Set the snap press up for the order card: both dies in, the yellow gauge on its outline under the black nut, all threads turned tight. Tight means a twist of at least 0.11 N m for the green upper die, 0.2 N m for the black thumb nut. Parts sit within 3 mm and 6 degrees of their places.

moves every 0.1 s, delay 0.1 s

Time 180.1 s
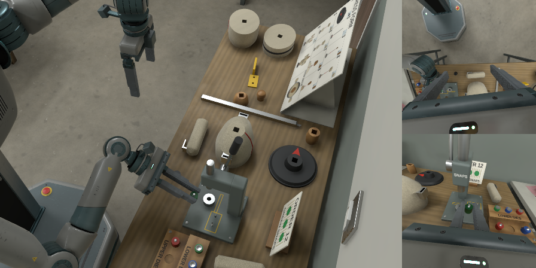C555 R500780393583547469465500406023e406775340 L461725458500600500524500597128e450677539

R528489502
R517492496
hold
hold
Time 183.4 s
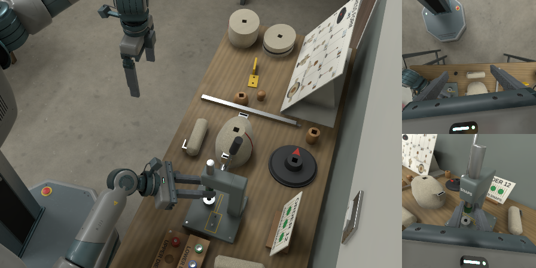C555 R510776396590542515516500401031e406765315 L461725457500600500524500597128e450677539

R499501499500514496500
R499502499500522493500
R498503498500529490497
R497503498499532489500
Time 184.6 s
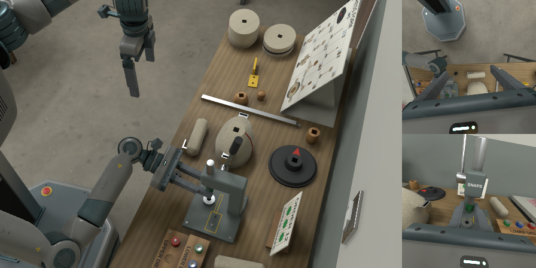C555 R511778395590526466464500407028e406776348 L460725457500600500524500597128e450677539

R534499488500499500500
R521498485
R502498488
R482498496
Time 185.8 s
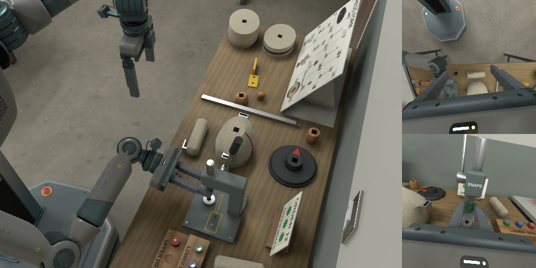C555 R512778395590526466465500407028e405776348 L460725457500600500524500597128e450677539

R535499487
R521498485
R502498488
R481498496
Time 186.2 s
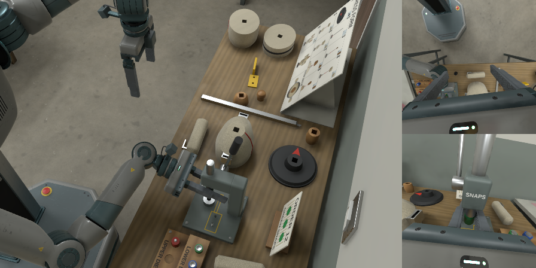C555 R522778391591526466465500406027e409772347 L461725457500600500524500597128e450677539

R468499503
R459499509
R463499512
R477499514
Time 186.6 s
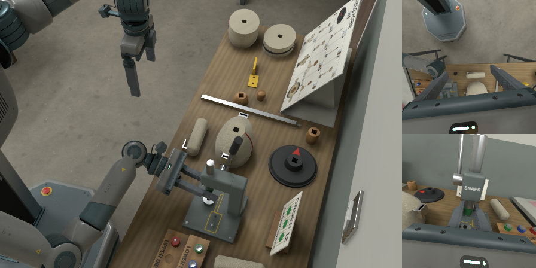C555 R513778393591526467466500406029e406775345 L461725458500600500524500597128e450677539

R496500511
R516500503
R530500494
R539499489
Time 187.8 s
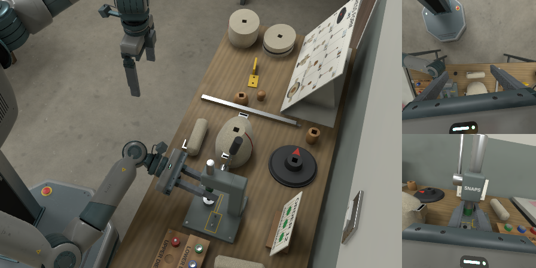C555 R513778393591526467466500406029e406775346 L461725458500600500524500597128e450677539

hold
R494500497
hold
hold
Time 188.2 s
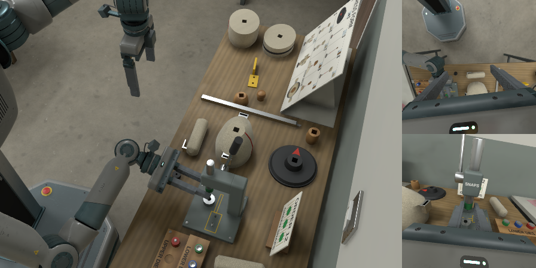C555 R510778394591526467466500406029e404777345 L461725458500600500524500597128e450677539

hold
hold
R498500496
R500500501
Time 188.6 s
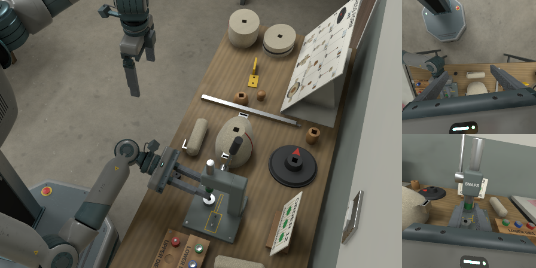C555 R509778394591526468466500406029e404777345 L461725458500600500524500597128e450677539

R503500506
R513500504
R524499499
R534499491
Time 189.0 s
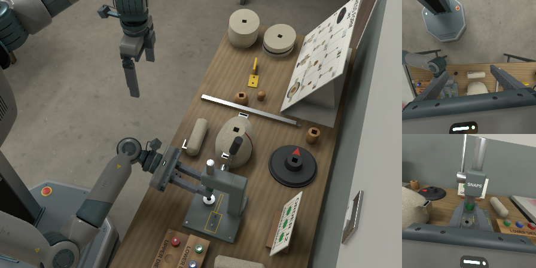C555 R511778395591526466465500406028e404777348 L460725457500600500524500597128e450677539

R537498488
R526498486
R510498486
R488499493
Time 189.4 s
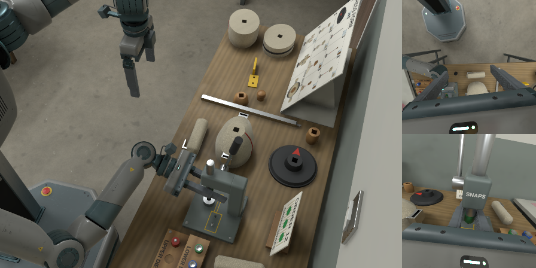C555 R521778391590526466465500406028e409773347 L460725457500600500524500597128e450677539

R473499499
R464499507
R462499508500501500500
R471498507500506500500
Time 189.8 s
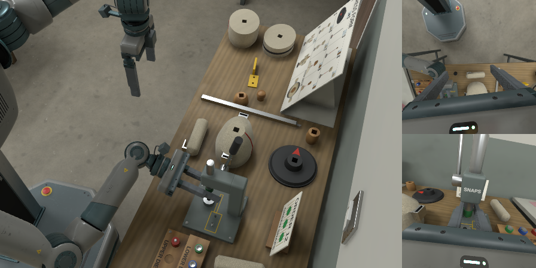C555 R515778392591526467465500406029e407775346 L461725458500600500524500597128e450677539

R482496505500512500500
R493495502500515500500
R498496501500514500472
R499497501500510500500
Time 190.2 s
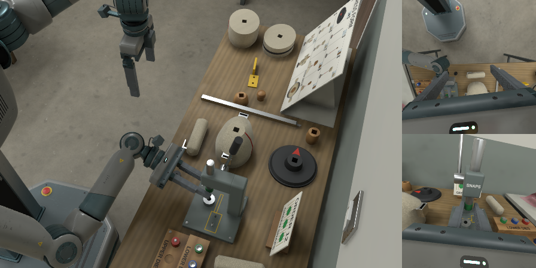C555 R510778394586526456455500411028e405777352 L460725457500600500524500597128e450677539

R499498499
hold
R499498499500499500500
R499498499500494500500
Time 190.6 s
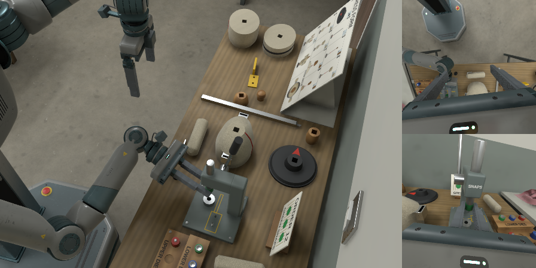C555 R510777394583526451450500414023e407776358 L460725457500600500524500597128e450677539

R500498500500487500500
R500498501500479500500
R500498501500473499500e492499439
R500498502500470499500
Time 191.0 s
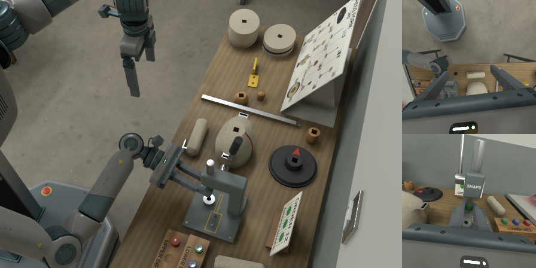C555 R510777395589527464463500407023e405777351 L460725457500600500524500597128e450677539

R499498502500470499500
R498498502500473500500
R497498501500478500500
R496498500500486500500
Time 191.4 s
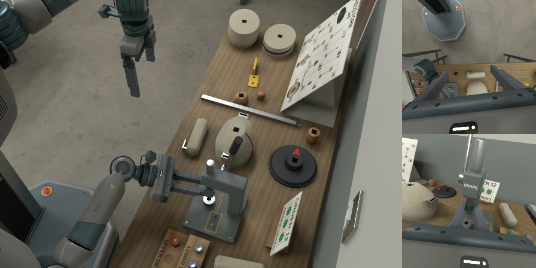C555 R511777396596526494493500400023e403774330 L461725457500600500524500597128e450677539

hold
R497498499
R497498499500498499500
hold
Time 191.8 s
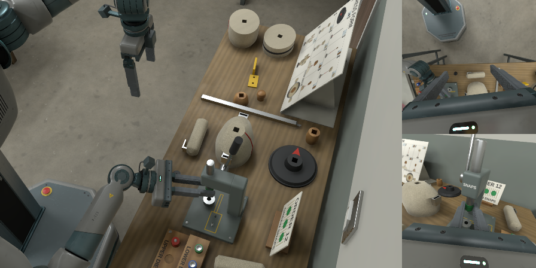C555 R511777396596526501501500400023e402772323 L461725458500600500524500597128e450677539

hold
hold
R497498499500499500513
hold
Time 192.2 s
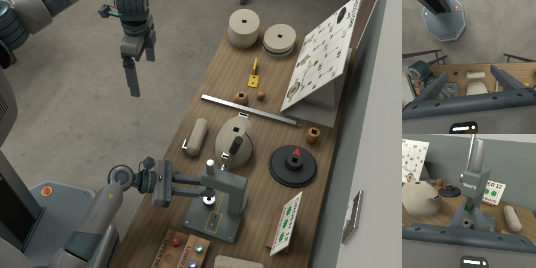C555 R511777396597526502502500400028e402772323 L461725458500600500524500597128e450677539

hold
hold
R493500500
R481500499
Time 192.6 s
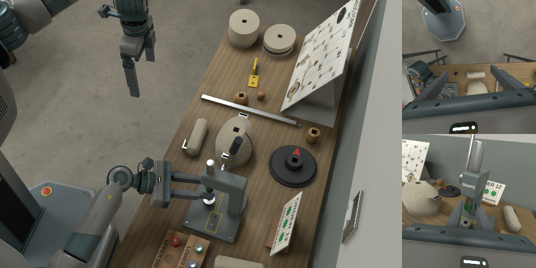C555 R510777395596526503503500400036e401772322 L460725457500600500524500597128e450677539

R470501497500496502500
R464502494500488505500
R468503483499486512500
R475505467497489521500
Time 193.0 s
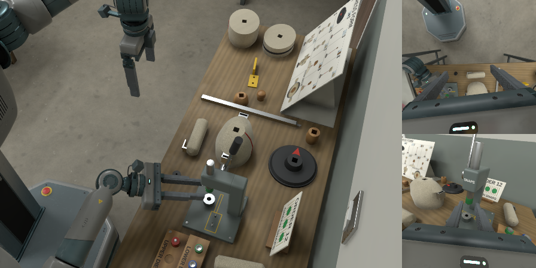C555 R502778395595529509509500400036e398773317 L460725458500600500524500597128e450677539

R481506450498502526500
R484509435499519524500
R486514431500531516500
R488519434499537504500
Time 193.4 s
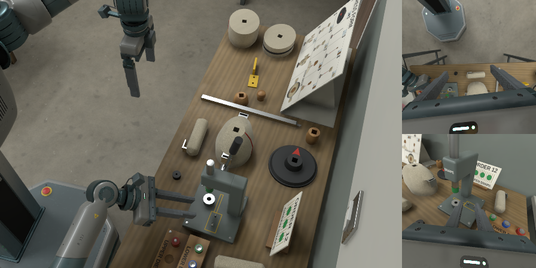C555 R496780379585552504504501400036e399763303 L461725457500600500524500597128e450677539

R491520446498533495500
R492518459498526492500
R495511473498517493500
R497505485499510495500
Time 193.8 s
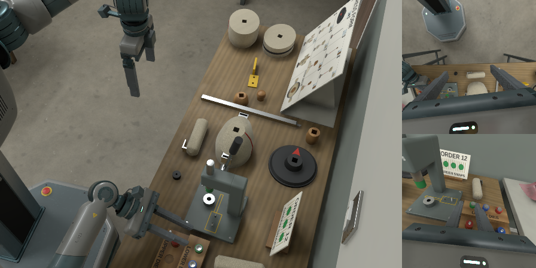C555 R493786363583551477473500404036e395769307 L460725457500600500524500597128e450677539

hold
hold
hold
hold
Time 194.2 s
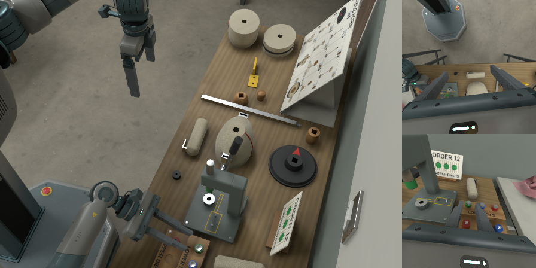C555 R493788360583547469465500406036e394771308 L461725457500600500524500597128e450677539

R505504497
R512509495
R518511493
R519511493500500500500
R518510493
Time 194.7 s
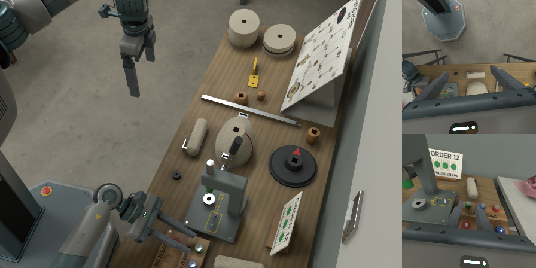C555 R496790359583547469465500406036e394771309 L460725457500600500524500597128e450677539

R516509494
R511505496
hold
R501500499
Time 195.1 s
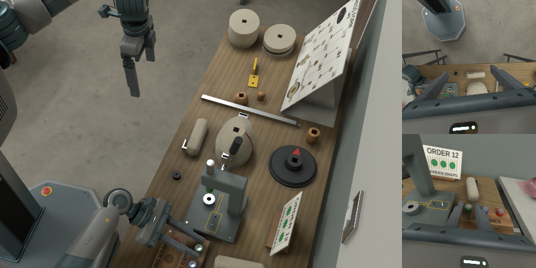C555 R501793357583547469465500406036e396770309 L461725457500600500524500597128e450677539

hold
R499499499500500500464
hold
hold
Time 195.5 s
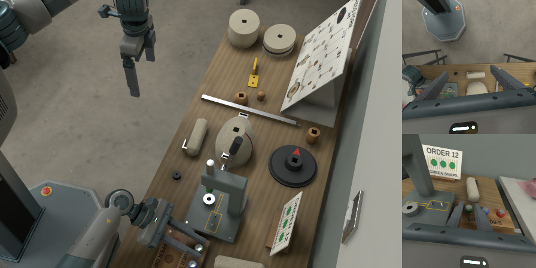C555 R502793357583547469465500406023e396770309 L460725457500600500524500597128e450677539

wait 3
R499490500
R498481502
R498476516500501499500
R497479532499502498500
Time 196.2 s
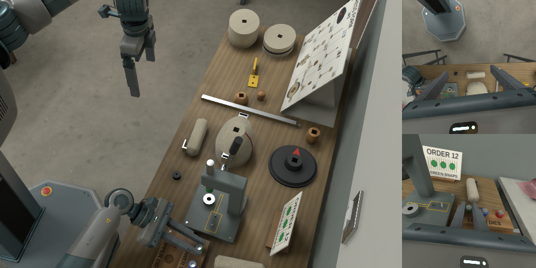C555 R502791357583547469465500406022e397769309 L461725457500600500524500597128e450677539

R492488553
R487497565499501498500
R487500574500500499500
R493498576501499500500
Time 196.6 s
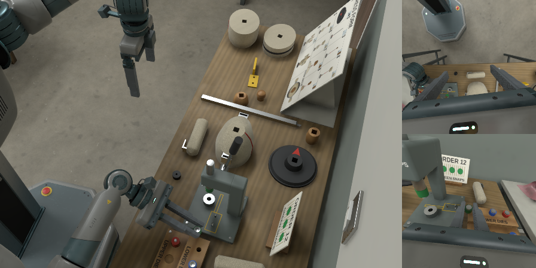C555 R500787370583545467463500407022e402771320 L461725457500600500524500597128e450677539

R508492567501498501500
R522489552501498502500
R530491529
R530495510
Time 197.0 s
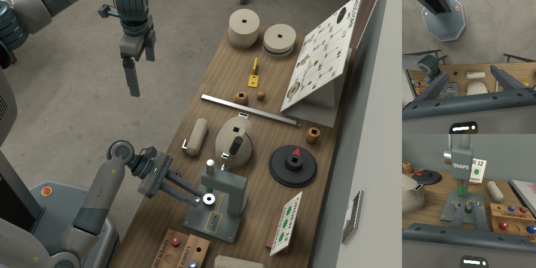C555 R502786393583546468464500407022e409772339 L460725458500600500524500597128e450677539

R520498499
hold
hold
hold
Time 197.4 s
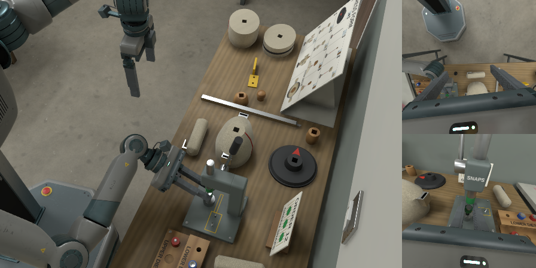C555 R510785395583547469465500406022e413769343 L461725457500600500524500597128e450677539

hold
hold
R499502499
R499505500
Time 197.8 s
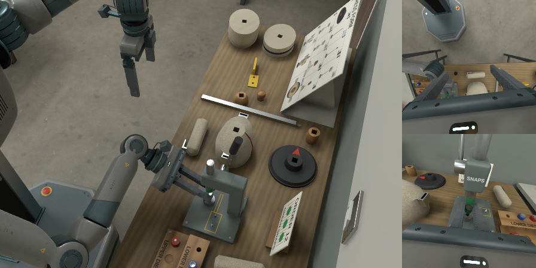C555 R510785395583547469465500406022e413769343 L461725458500600500524500597128e450677539

R499508500
R499509500
R499511500
R499513499
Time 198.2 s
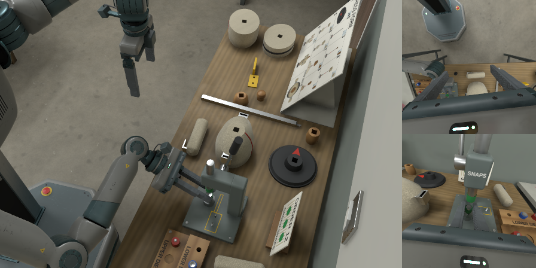C555 R510787395583547469465500406022e412769343 L460725457500600500524500597128e450677539

R499510499
hold
hold
hold
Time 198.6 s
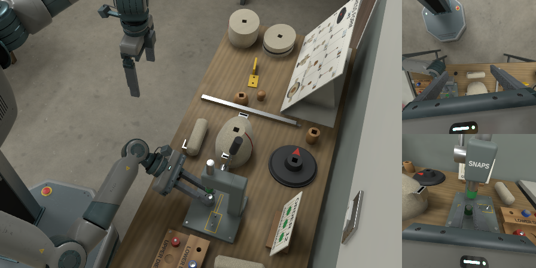C555 R510790395583547469465500406022e411770343 L460725457500600500524500597128e450677539

R499500500500500500511 L503504503500505500497
R497499500 L508511509501511501488
R489494503 L517522518501520503500
R480488505500500501500 L525532526502529504489
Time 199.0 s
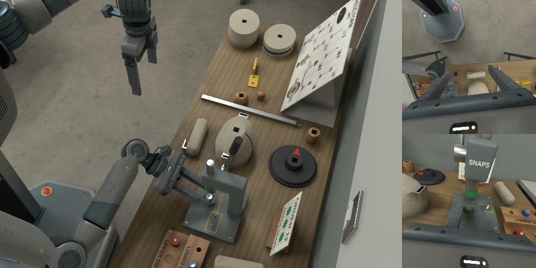C555 R510791395583547469465500406033e411770343 L462727459499600500531500595116e450678540

R471483499501498503500 L534542535503538505500
R467480487502495507506 L539549541504545505490
R472482464504491511500 L543552545506549505500
R480483443504487515500e492495458 L545552546508551505494e497522504
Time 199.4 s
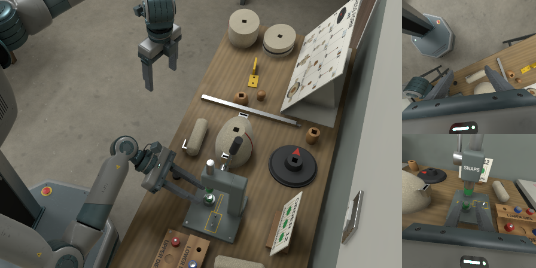C555 R501786394582551472468500405039e410771340 L473741470494600504567501574095e447687544

R488481429504483515500e485477412 L546549547510552504500e500517500
R492477424503480513500e482466403 L547544548512552503497
R497471423502479509500e482453399 L547538549514552502500
R502469426501481507500e479453413 L547533549516552501500
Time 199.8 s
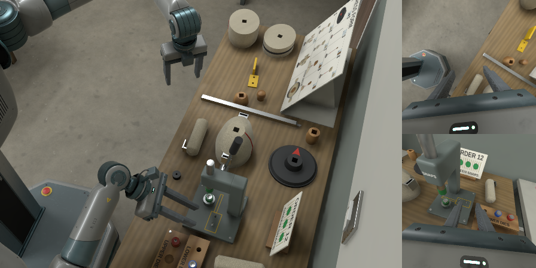C555 R497781376576563487483500401039e405766316 L487755483494598516594501533086e447693545

R510468429500484506500e482454428 L547529549518551498500
R514469434500488505500 L548525549519551496500
R514474446500491504500 L549523548519550493500
R511480460501494503500 L549522547518550490500
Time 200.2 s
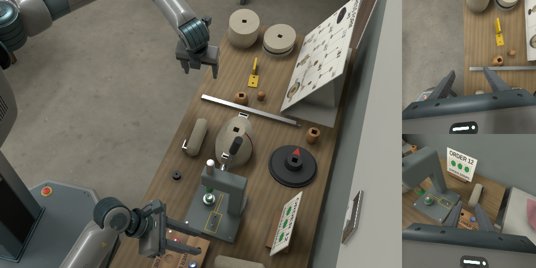C555 R500770350572569503504500400039e398752290 L504767501511593535595500470086e446696545

R507488476 L549522546517550487500
L548523546515551485500e464507532
L549523545513551484500
L548524543511550483500
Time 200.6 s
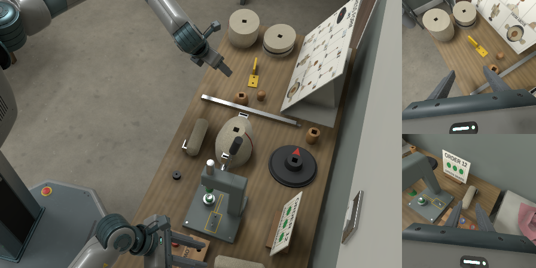C555 R503767342570571506508501400039e396745283 L518774515539584538570500429086e438699553

L545523540508548482500
L541522536505545482500
L537519533503542483500
L534518530501539484500
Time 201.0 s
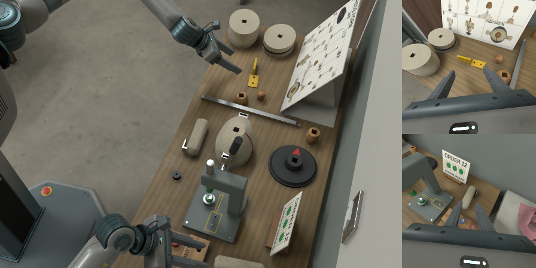C555 R503767342570571506508501400039e396745283 L535784530570570513519500402086e425701563

L528514525500533486500
L520510519499525489500
L512505511499516493500
hold
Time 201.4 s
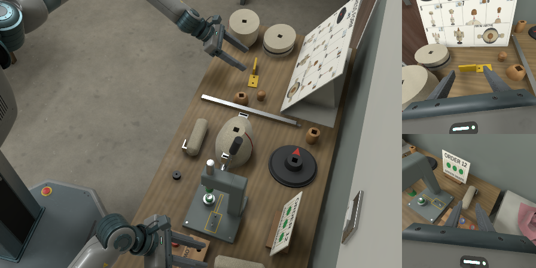C555 R503767342570571506508500400039e396745283 L544789538579560489486500401086e420704566

hold
L499498499500501499500
hold
L499498500
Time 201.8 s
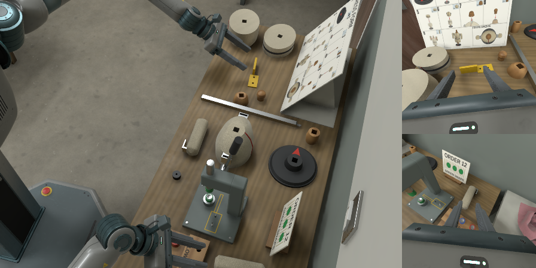C555 R503767342570571506508500400039e396745283 L546790539580558483479500402086e421704565

hold
L500499499
L506503498
L514507498
L519511497
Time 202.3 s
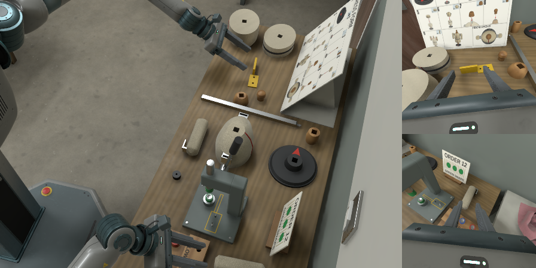C555 R503767342570571506508500400039e396745283 L546790539580557483479500402086e421705565

L521513496
L519513496
L516511496
L511506496
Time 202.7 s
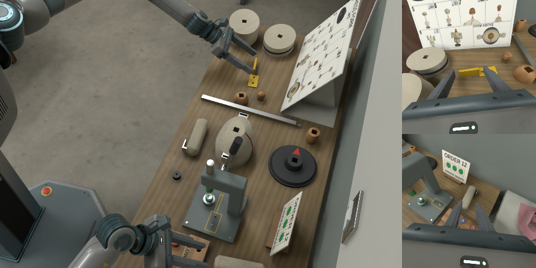C555 R503767342570571506508500400039e396745283 L552794538580557482479500402086e428708560

hold
L501500499500500500500
L499499500
hold
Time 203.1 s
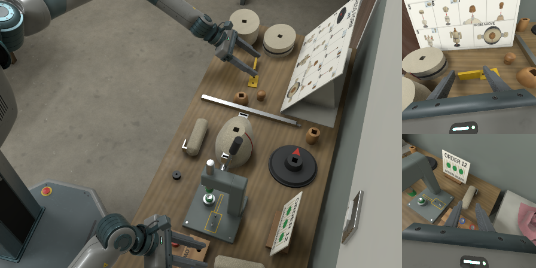C555 R503767342570571506508500400039e396745283 L556796537580557483479500402086e431710558

L499498499500500500460
L499498499500500500460
L499498499500500500460
L499498499500500499490
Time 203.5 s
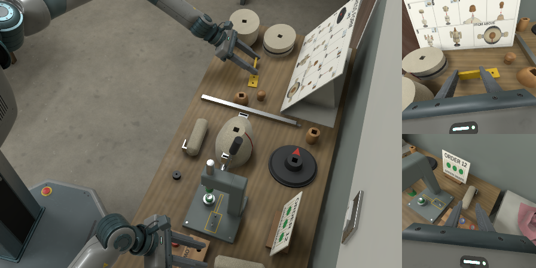C555 R503767342570571506508500400039e396745283 L556796537580558482479500402063e431710558

L499498499500500499490
L498498500500500500490
L498498500
hold
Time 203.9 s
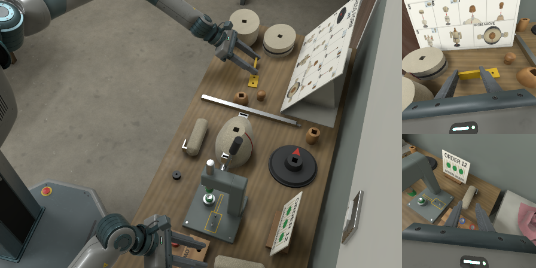C555 R503767342570571506508500400039e396745283 L556796537580557482478500402063e431710558

hold
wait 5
L498497499
hold
L497497499
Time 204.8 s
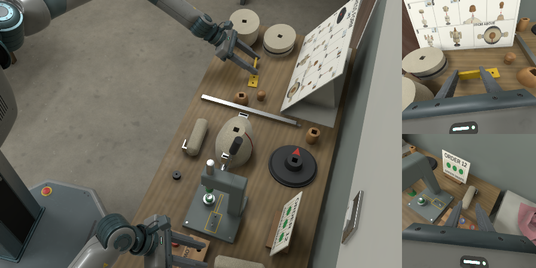C555 R503767342570571506508500400039e396745283 L556796537580558482478500402063e431709558

hold
hold
L499498499
hold
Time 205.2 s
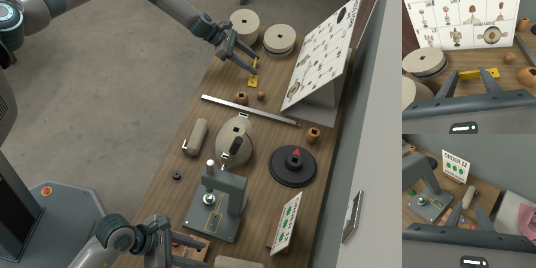C555 R503767342570571506508500400039e396745283 L555796537580558482478500402063e431709558

L499494499
L498485498
L491476495500499500500
L476470487501496502500
L460468478501494504500
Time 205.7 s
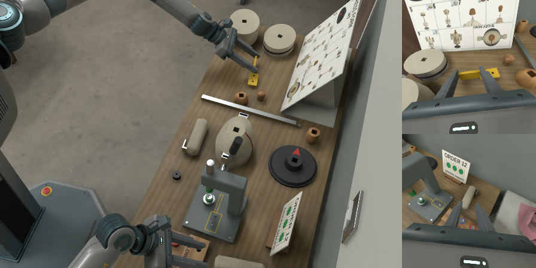C555 R503767342570571506508500400039e396745283 L555793537580557483479500402063e430706559

L447468470501492506500
L442470464500492508500
L441473458500493510500
L443478452501494512500
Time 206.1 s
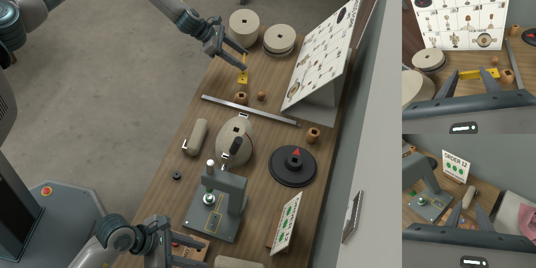C555 R503767342570571506508500400039e396745283 L541783529578562490487500401063e420699566

L445484446501497513500
L449490440501499515500
L452495437501502516500
L455498435501503517500
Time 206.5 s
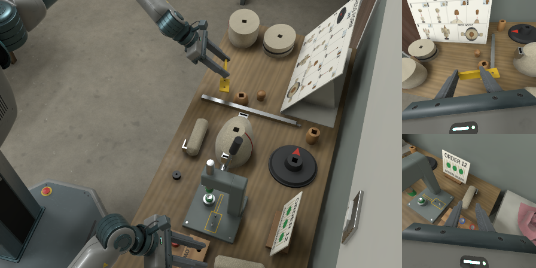C555 R503767342570571506508500400039e396745283 L526777516571570494492500400063e417695568

L456499434502504518500
L457499433502504518500
L457499432502504517500
L459500431502504516500
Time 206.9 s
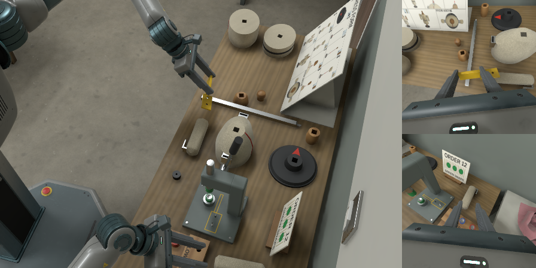C555 R503767342570571506508500400039e396745283 L509777493555584494489500401063e426694563

L462500430501504513500e549491459
L466500428501504509500
L471500425501505504500
L477501423500505499500
